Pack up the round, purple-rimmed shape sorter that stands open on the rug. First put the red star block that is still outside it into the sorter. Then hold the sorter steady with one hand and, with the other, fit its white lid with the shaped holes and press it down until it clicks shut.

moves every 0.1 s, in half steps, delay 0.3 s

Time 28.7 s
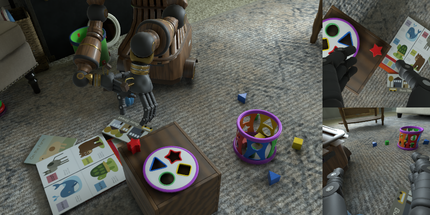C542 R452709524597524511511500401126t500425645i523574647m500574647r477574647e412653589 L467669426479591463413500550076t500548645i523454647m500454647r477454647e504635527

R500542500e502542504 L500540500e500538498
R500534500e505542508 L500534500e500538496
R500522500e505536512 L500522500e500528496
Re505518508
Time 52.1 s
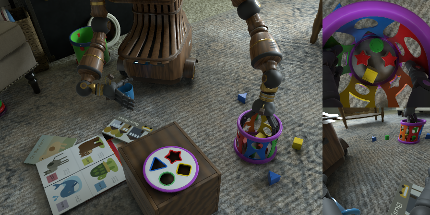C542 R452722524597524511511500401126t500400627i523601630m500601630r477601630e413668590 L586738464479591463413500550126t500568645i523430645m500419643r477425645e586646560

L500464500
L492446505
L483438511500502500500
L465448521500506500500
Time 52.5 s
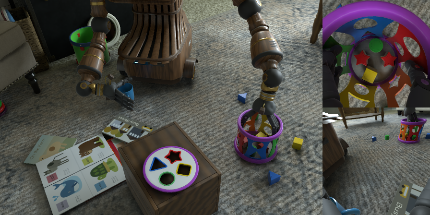C542 R452722524596524511511500401126t500398625i523603629m500603629r477603629e413668590 L586735464479591463413500550126t500567646i523429645m500417642r477424644e587645561

L452464530500512500500
L445482536500522502500
L441494538500530502500
L429500543500532500500
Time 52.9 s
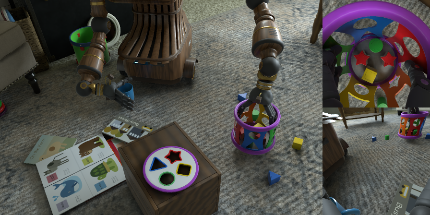C542 R452722524597524511511500401126t500398625i523603629m500603629r477603629e413668590 L580724467478591464415501553126t500567646i523429645m500417642r477424644e596638566

L419500550500530500500
L416500554502528500500
L414500554502528502500
L414502554500530502500
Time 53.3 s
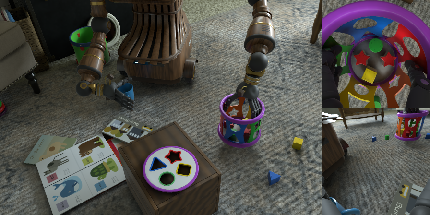C542 R452722524597524511511500401126t500398625i523603629m500603629r477603629e413668590 L565722477471591469428501570126t500567646i523429645m500417642r477424644e598636571

L414500552500530500500
L414500552500528500500
L414502554500528502500
L414502554502530502500
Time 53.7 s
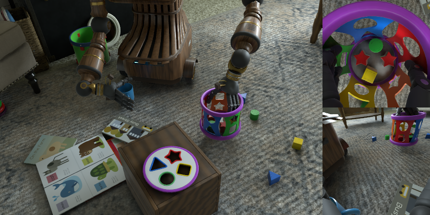C542 R452722524597524511511500401126t500398625i523603629m500603629r477603629e413668590 L546722489465591476445501584126t500567646i523429645m500417642r477424644e594641578

L414500552502530500500
L413500551500530500500
L414502552500530500500
L414504552500528500500
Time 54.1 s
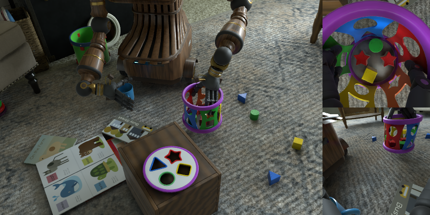C542 R452722524596524511511500401126t500398625i523603629m500603629r477603629e413668590 L527722501460591485465500594126t500567646i523429645m500417642r477424644e584650586

L414502552500528500500
L414502552502530500500
L412502553502530502500
L412502553500528502500
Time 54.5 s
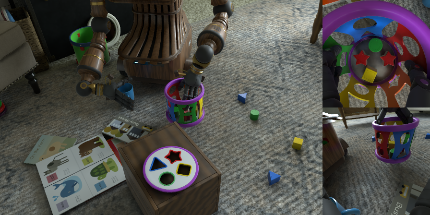C542 R452722524596524511511500401126t500398625i523603629m500603629r477603629e413668590 L508723512458591494487501599126t500567646i523429645m500417642r477423644e565660595

L416504552500528500500
L433514541500524500500
R502504500 L452526530502516500500
R510512501 L473544516502508500500
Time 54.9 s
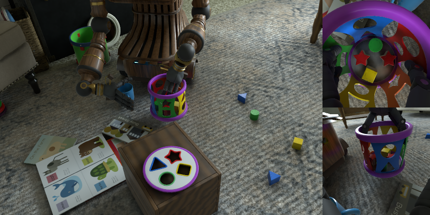C542 R452722524597524511511500401126t500398625i523603629m500603629r477603629e413668590 L488723524458591503509501600126t500567646i523429645m500417642r477423644e539666603

R522522502 L488554505
R534534503 L498548502
R542542505500498500500 L502534500
R547544507 L502524500
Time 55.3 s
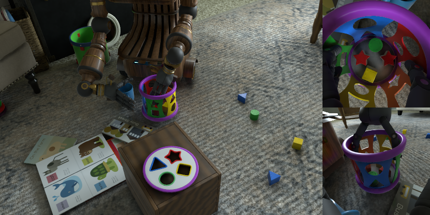C542 R453724524597524511511500401126t500398625i523603629m500603629r477603629e413668590 L479730530459591509520500598126t500567646i523429645m500417642r477423644e523665607

R546542505 L500520500
R542538505
R534532503 L500506500
R526524502
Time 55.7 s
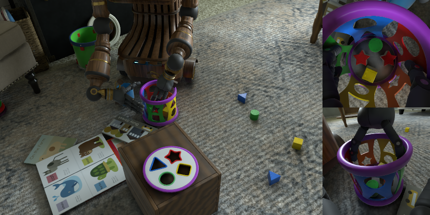C542 R463732526597523512512500401126t500398625i523603629m500603629r477603629e417667586 L479738530459591509520500598126t500567646i523429645m500417642r477423644e524666605

R520518501
R510512499
hold
hold
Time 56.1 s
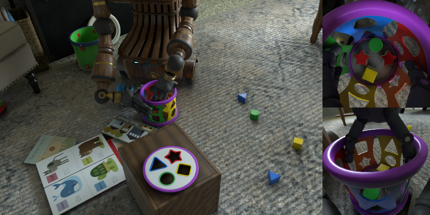C542 R470738527597523512512500401126t500398625i523603629m500603629r477603629e419665581 L479738529458590509520500598126t500567646i523429645m500417642r477424644e524666605

hold
hold
hold
R500506498
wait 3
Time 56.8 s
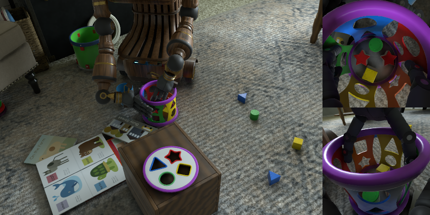C542 R470738527596524512512500401126t500398625i523603629m500603629r477603629e420665580 L479738529458590509520500598126t500567646i523429645m500417642r477424644e524666605

Rt500508508i500490506m500490506r500490506 Lt500497499i500513502m500518505r500514503
Rt500512510i500486508m500486508r500486508 Lt500493499i500516502m500521505r500518503
Rt500512510i500488507m500488507r500488507 Li500516502m500520504
Rt500514511i500490507m500490507r500490507 L500504502t500494500i500507501m500514501r500514501
Rt500512509i500487509m500487509r500487509 Lt500496499i500505500m500511500r500505500
